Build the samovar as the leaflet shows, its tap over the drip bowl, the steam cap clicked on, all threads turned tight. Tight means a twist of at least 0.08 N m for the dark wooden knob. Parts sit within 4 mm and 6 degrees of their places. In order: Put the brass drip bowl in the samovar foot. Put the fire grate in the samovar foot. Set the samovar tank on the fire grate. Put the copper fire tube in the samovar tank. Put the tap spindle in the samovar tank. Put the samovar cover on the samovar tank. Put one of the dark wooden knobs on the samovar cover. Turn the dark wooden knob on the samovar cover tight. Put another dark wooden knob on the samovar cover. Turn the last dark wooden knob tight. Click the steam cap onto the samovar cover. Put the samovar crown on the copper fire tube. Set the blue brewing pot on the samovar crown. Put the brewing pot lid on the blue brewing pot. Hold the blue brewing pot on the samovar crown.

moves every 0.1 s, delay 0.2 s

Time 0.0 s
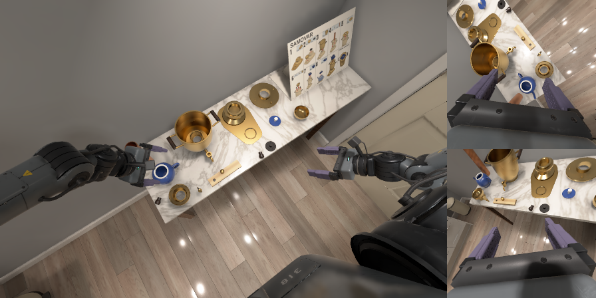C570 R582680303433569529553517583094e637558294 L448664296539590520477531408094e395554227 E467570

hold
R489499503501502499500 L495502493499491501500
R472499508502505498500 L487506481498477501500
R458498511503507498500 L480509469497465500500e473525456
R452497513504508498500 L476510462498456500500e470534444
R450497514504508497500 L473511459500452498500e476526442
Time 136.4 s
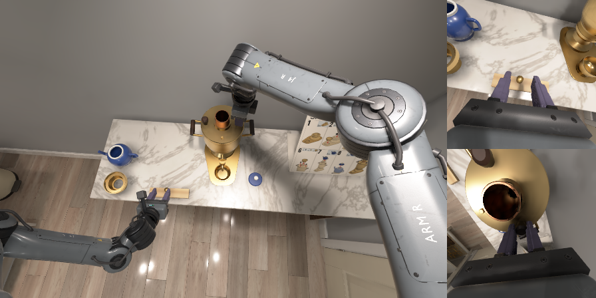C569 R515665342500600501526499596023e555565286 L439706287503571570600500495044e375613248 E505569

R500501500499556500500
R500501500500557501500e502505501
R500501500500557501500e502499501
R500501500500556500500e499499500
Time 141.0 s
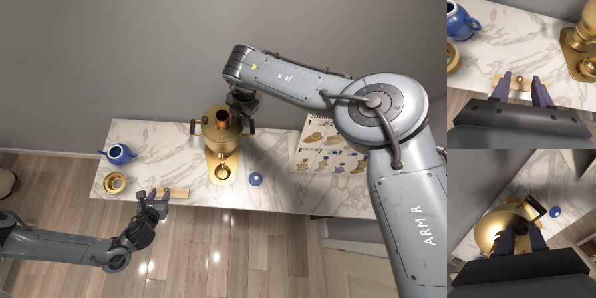C569 R515664342500600500584500446032e553561286 L439705287503571570600500495044e375612248 E505569

R500501499500443500500e501502501
R500499501500444500500e500498501
R500501500500444500500e501500500 Le500501500
R500499499500444500500e501500501
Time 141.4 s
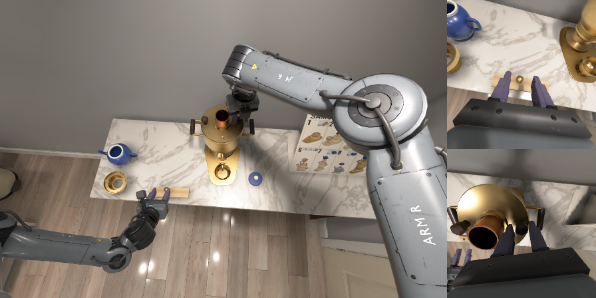C569 R515665343500600500596500529032e553563286 L439706287503571571600500495044e375613248 E505569

R500499501500443500500e500500501
R500502500500443500500e500501501
R500500499500443500500e500499500
R500499500500444500500e499497500
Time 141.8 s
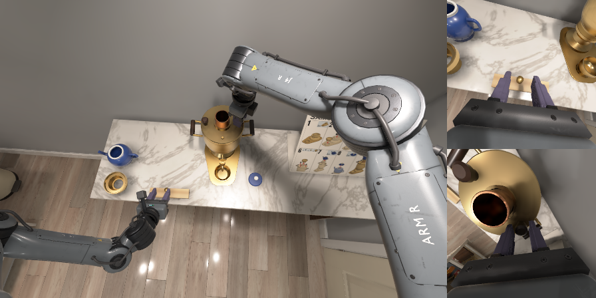C569 R515665343500600500541500591032e553563286 L439706287503571571600500495044e375613248 E505569

R500500500500447500494
R500500500500467500500
R500500500500489500500
R500500500
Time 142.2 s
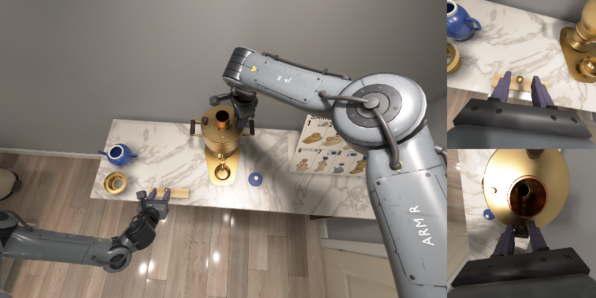C569 R515665342500600500468500595032e552561286 L439706287503571571600500495044e375613248 E505569

R500500500500500500494
R500500500
R500500500500504500500
R500500500500524500500
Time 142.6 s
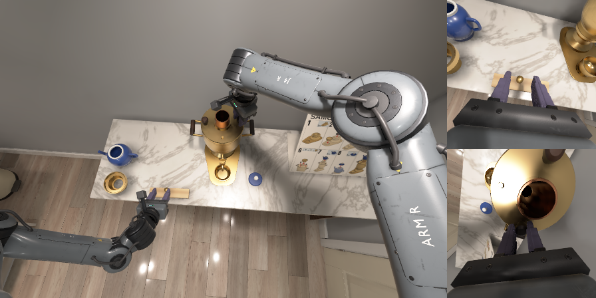C569 R515665342500600500450500587024e552560286 L439706287503571570600500495044e375613248 E505569

R500500500500545500494
R500500500500555500500
R500500501500556500500
R500500501500556500500
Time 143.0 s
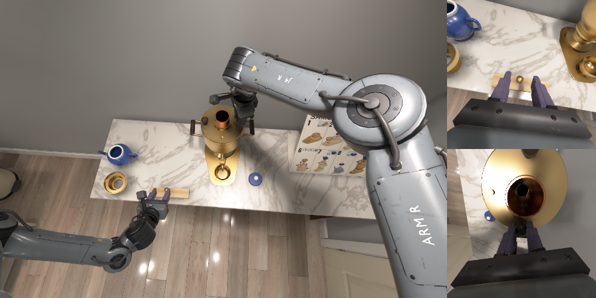C569 R515665342500600500473500596024e553563286 L439706287503571570600500495044e375613248 E505569

R500500500500556500500
R500500500500556500500
R500500500500556500500
R500500500500556500500e501503499
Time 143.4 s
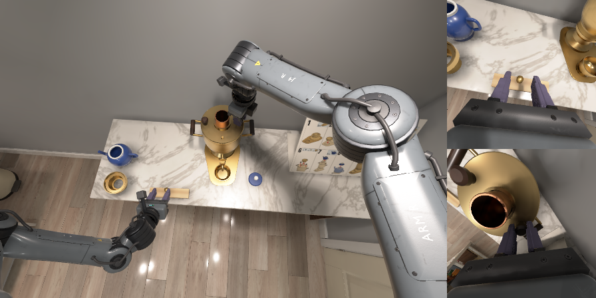C569 R515665342500600500564500577024e555569286 L439706287503571570600500495044e375613248 E505569

R500500500500556501500
R500500500500556500500e500500500
R500500500500557500500e499495500
R500500500500557500500
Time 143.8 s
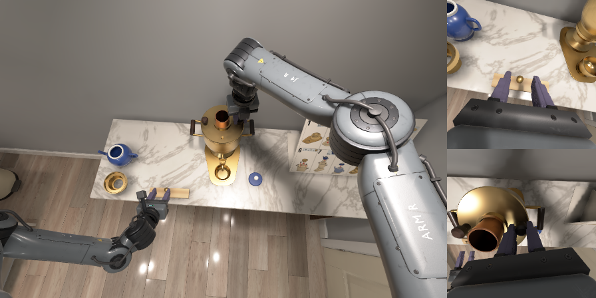C569 R515665342500600500600500503024e555572286 L439706287503571570600500495044e375613248 E505569

R500500500500556500500e500501500
R500500500500556500500e500499500
R500500500500556500500e500499500
R500500500500557500500e500498499
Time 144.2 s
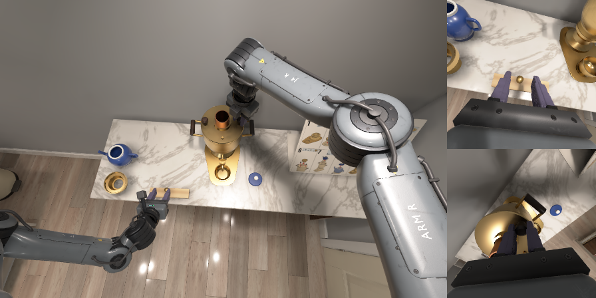C569 R515666342500600500575500433024e555572286 L439707287503571571600500495044e375613248 E505569

R500500501500555500500
R500500501500542500500e499501500
R499500501501527501500
R500500501501516500500
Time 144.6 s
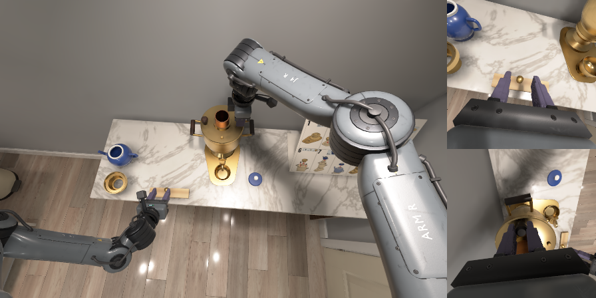C569 R515666342500600500490500401025e555572286 L439706287503571570600500495044e375613248 E505569

R500500502500510500500
R500500502500505500500
hold
hold
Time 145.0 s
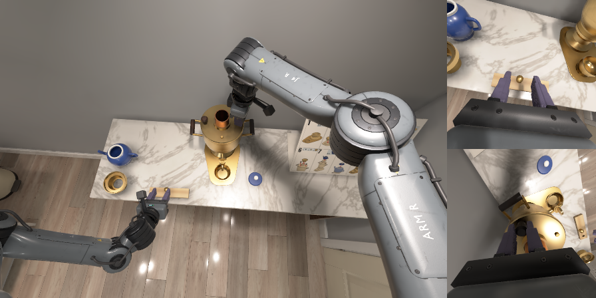C569 R515665342500600500462500407024e555572286 L439706286503571570600500495044e375613248 E505569

R500500501500500500500
hold
hold
hold
R500500501500500500510
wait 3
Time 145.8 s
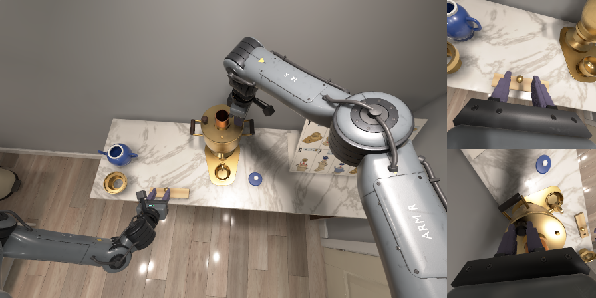C569 R515665342500600500461500408024e555572286 L439706287503571570600500495044e375613248 E505569

hold
R500500499
hold
hold
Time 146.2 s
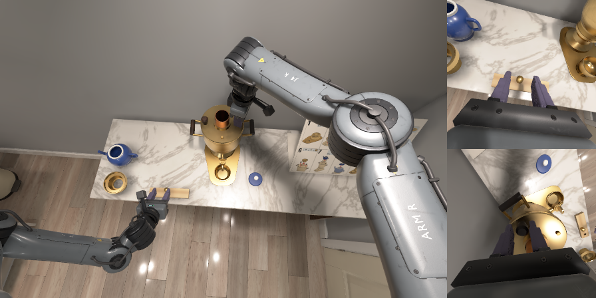C569 R515665342500600500461500408034e555572286 L439706287503571570600500495044e375613248 E505569

R501487500501499500500e506487502 L500510505
R503477499502497499508e512479501 L501520509
R513485497504488495500e517480502 L502523511
R522502491507478491500 L501522509e508508503
R525516484509471489500 L500519507
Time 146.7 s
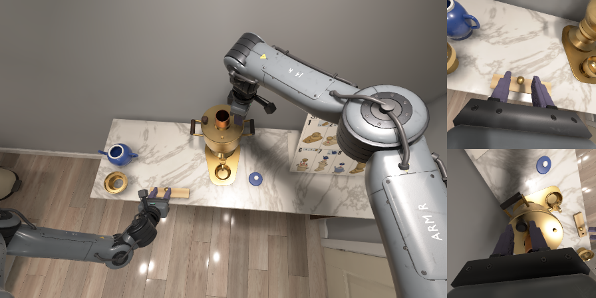C569 R515662342500600501462501407034e558567286 L439709288503571571600500495044e377614249 E505569

R524522483510468488500 L501516507500500500460
R518523482508472490500 L501510504500500500460
R511517482507477492500 L500503501500500500460
R509518480508475491500 L499500500
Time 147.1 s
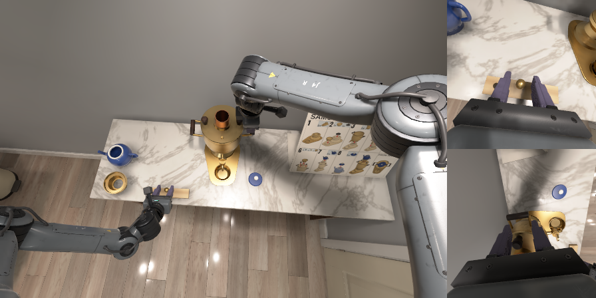C569 R526665336513598517504517401042e568563286 L440719293503571571600500495044e380618250 E505569

R509523476510471489500
R509528472511467487500e514519498 L500499499500500500469
R508531470511465486500e525536495
R508532471512464486500e530543489 L500500500
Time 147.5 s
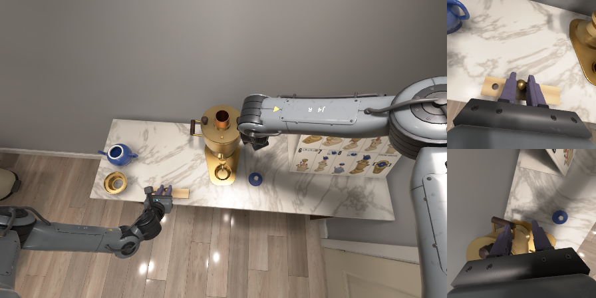C569 R530672329517593532539524411042e573563285 L440720293503571571600500495024e381618250 E505569

R507531472512464487500e531536486 L500499500
R505526476510470489500e523522489 L500493501
R504521481509476491500e504506497 L500487501
R503519484508478492500e491496504 L499484501
